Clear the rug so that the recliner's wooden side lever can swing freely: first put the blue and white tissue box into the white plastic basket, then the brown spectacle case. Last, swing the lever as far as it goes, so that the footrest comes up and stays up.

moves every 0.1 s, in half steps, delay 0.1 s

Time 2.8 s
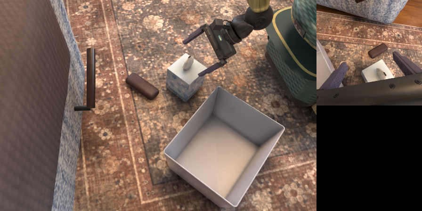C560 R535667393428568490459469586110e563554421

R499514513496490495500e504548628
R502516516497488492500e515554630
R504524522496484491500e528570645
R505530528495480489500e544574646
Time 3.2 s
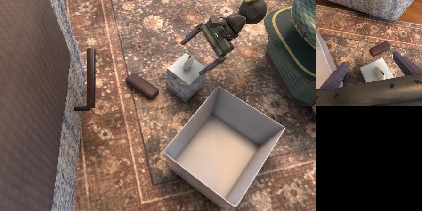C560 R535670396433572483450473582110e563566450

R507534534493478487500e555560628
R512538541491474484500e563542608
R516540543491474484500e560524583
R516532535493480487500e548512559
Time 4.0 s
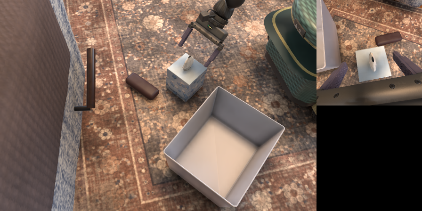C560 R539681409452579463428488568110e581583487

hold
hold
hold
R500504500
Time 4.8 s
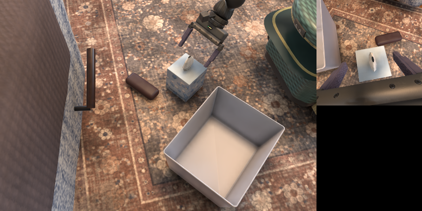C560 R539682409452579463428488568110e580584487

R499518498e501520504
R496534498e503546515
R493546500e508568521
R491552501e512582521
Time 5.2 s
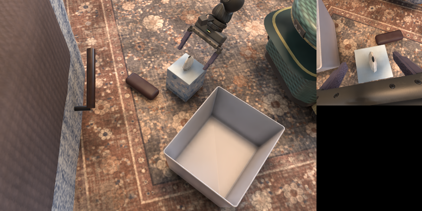C560 R538686408452579463428488568110e581589488

R493548500e512574521
R496538501
R498528501e514540512
R500526500e514542509
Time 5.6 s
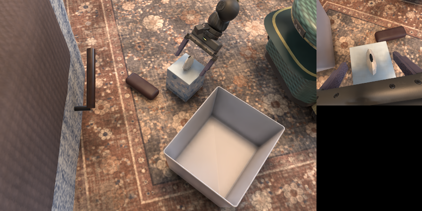C560 R537696408452579463428488568110e583605492

R497518502e511524509
R494510505e507508507
R492504506498500497500e510506507
R494506505495500496500e509498509
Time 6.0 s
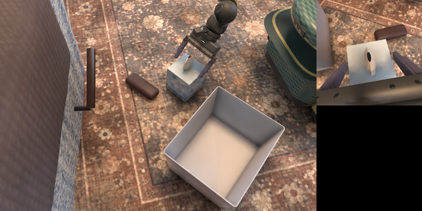C560 R536699409452580463427488568110e585612494

R495506504494500495500e502490503
R498508504494500492500e498484501
R497508502494500492500
R498510501494500495500
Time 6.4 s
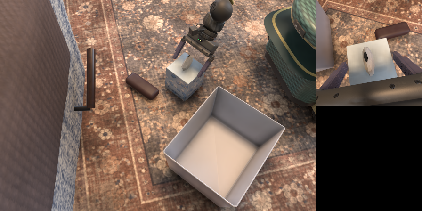C560 R535700410456580459427495568110e586611494

R500514500495500496500
R500516500496500495500
hold
hold
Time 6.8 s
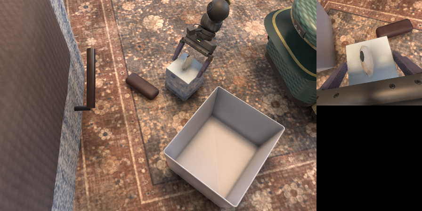C560 R535701410459580456427500568110e586610494

hold
hold
R499504498500500500497
R499504498500500500496
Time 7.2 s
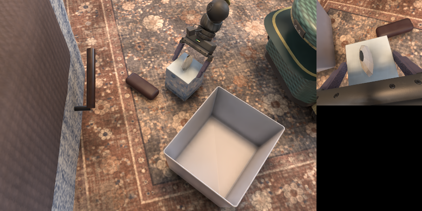C560 R535702410459580456427500568110e586611494

R500504500500500500509
R500504500500500500497
R500504500500500500496
R500504500500500500509
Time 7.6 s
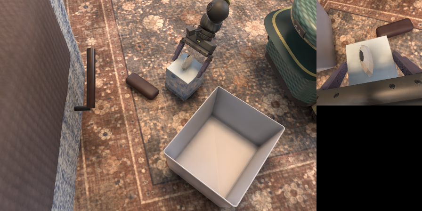C560 R535702410459580456427500568108e586611494

hold
hold
hold
hold
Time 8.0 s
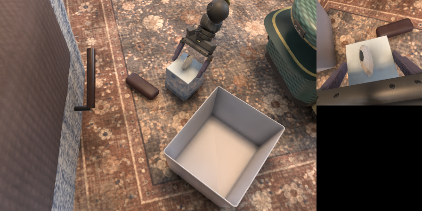C560 R535702410459580456427500568109e586611494

R500482500
R500456497
R499424491
R497408485
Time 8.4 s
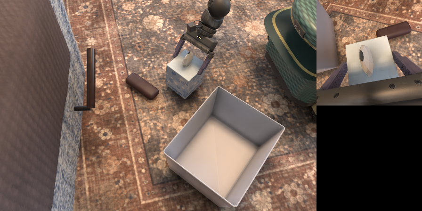C560 R535695410459580456427500568109e585606494

R489408461e479412471
R483420438500498500500e466428456
R482430424
R483434418500498500500
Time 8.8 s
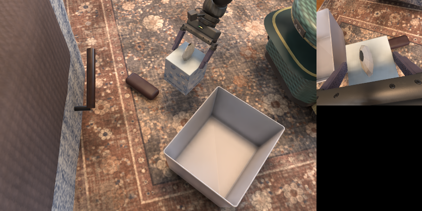C560 R532676400460580456427500568109e581588488

R484438413500498500500
R487440411
R493442409498498501500e467454430
R498444408e471458429
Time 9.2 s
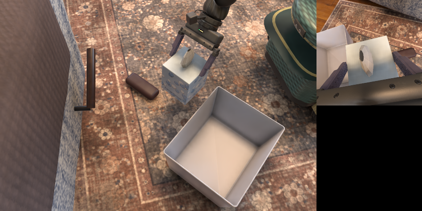C560 R529662380460580456426500567109e571576473

R501450406500498500500e472460424
R507456404500496500500e474464420
R516462402e476472419
R522466400e477480418
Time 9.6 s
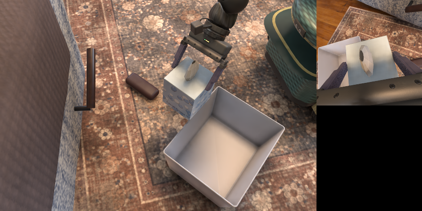C560 R530651360461580455425500566109e564568456

R531476399500498500500e478488415
R539484400500496500500e480494411
R549494403e481502412
R555504406498498501500e482510410
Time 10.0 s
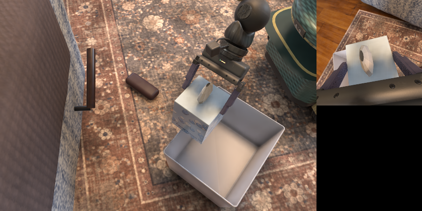C560 R537646337462580454424500564109e559566437

R560514412498498501500e484516410
R565522419500496500500e489522409
R568530426e491528413
R565536436e495532417
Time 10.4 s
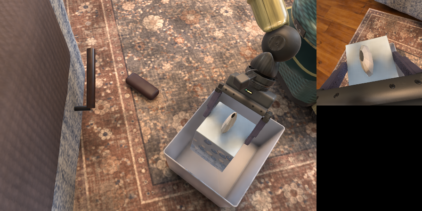C560 R550649318462580453422500563109e555570417

R542542462e494534447
R515544487e494532477
R502528499e495518496
hold
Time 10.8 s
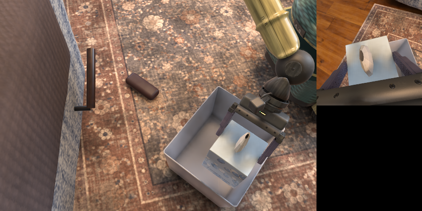C560 R557658311462580453422500563109e554578405

hold
hold
hold
R491520504
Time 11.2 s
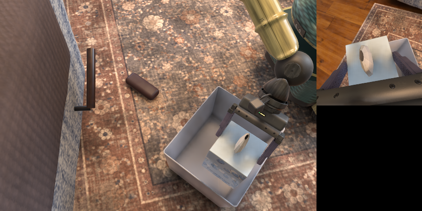C560 R557658311462580453422500563109e554579405

R483542507
R486570505e488554501
R496588501e489574491
R500600500e490582490
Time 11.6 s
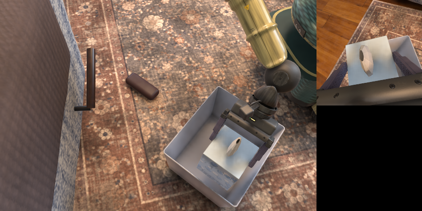C560 R555669312462580453422500563109e552586405

R501598502e494580492
R501596502e497574492
R500588500e500568497
R500564500e502550499
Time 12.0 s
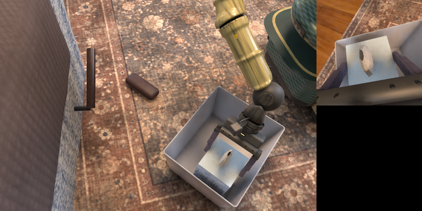C560 R555690312462580453422500563109e551604403

R500544500e504534495
R501532502
R501524502
R500516500
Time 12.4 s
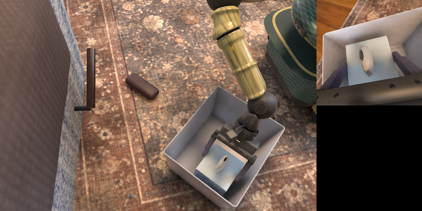C560 R555699312462580453422500563109e551614402

R500506500500500500509
R500502500
hold
hold
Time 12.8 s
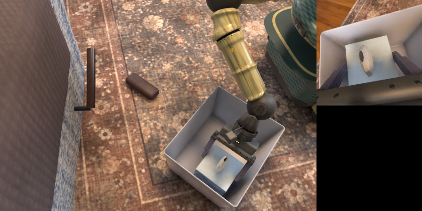C560 R555700312462580453422500563109e551615402

hold
R500504500500500500510
hold
R500502500
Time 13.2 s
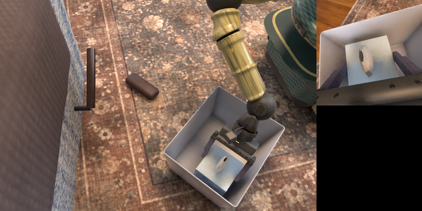C560 R555701312462580453422500563110e551615402

hold
hold
R500498500
R500496500
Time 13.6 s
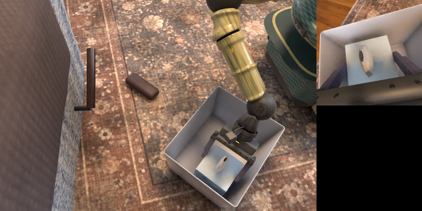C560 R555701312462580453422500563110e551615402

R500494500
R500492500
R500492500
R500494500
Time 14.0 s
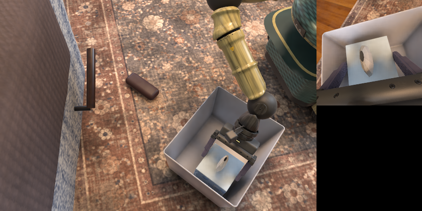C560 R555699312462580453422500563110e551614402

R500494500
R500490500
R500484500
R501476502e498478504
